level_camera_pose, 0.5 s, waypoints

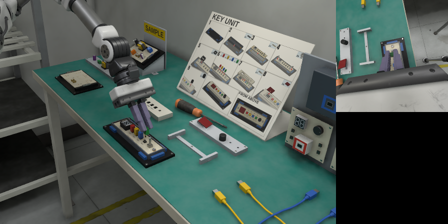R -49 526 852, 39 77 -51, -79 0 -61, 10. Base. Camera 602, 1 49 87, 100 -2 0
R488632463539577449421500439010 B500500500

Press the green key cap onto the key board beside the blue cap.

R486636464538577449420500439000
